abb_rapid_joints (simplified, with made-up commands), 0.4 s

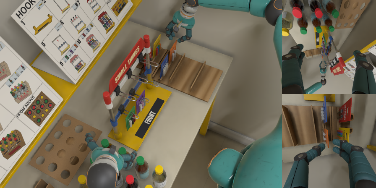R joints 83 84 -84 73 107 -66 4, 540 -497 164, 23 8 -97, 97 0 23, 19, tips 0 -18 146, 12 17 147, -12 17 147. L joints 88 72 -60 116 -84 57 67, 481 94 302, 36 -54 -76, 93 12 35, 126, tips 0 75 145, 12 -74 147, -12 -74 147. Torso joints 481. Base. Camera 171 353 1208, 30 -44 -85, -88 -48 -6
T_ROB_R: MoveAbsJ [83.3,84.2,-83.5,72.8,107.5,-65.6,3.7], v10, fine, tool0;
T_ROB_R: g_MoveTo 18.7;
T_ROB_R: Set_thumb [0.0,-18.5,145.8];
T_ROB_R: Set_index [11.5,17.5,146.9];
T_ROB_R: Set_middle [-11.5,17.2,146.9];
T_ROB_L: MoveAbsJ [87.7,72.4,-60.2,116.1,-84.4,56.7,67.0], v10, fine, tool0;
T_ROB_L: g_MoveTo 126.1;
T_ROB_L: Set_thumb [0.0,75.1,145.4];
T_ROB_L: Set_index [11.5,-74.0,146.6];
T_ROB_L: Set_middle [-11.5,-74.0,146.6];
Set_torso [481.5];
Set_base [0.0,0.0,0.0];

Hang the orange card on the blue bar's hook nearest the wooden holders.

T_ROB_R: MoveAbsJ [83.6,82.5,-84.3,68.2,108.2,-66.6,0.8], v50, fine, tool0;
T_ROB_R: g_MoveTo 19.4;
T_ROB_R: Set_index [11.5,17.6,146.8];
T_ROB_R: Set_middle [-11.5,17.3,146.8];
T_ROB_L: MoveAbsJ [87.9,72.5,-60.0,116.2,-84.4,56.8,67.1], v10, fine, tool0;
Set_base [0.2,0.0,0.0];
